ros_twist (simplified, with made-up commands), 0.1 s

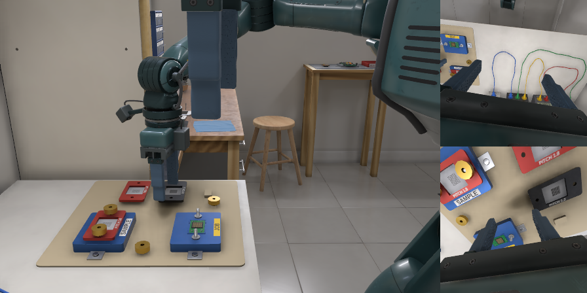R 493 -106 63, 0 1 -100, -8 -100 -1, 65. L 349 228 315, 0 0 -100, 0 100 0, 110. Base. Camera 302 564 376, 12 -94 -32, -99 -13 0

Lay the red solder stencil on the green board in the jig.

right_twist: {linear: {x: 0.083, y: -0.076, z: -0.002}, angular: {x: 0.04, y: -0.08, z: 1.71}}
right_gripper: {position: 0.065}
left_twist: {linear: {x: 0.000, y: 0.000, z: 0.000}, angular: {x: 0.00, y: 0.00, z: 0.00}}
left_gripper: {position: 0.110}
cmd_vel: {linear: {x: 0.000, y: 0.000}, angular: {z: 0.00}}
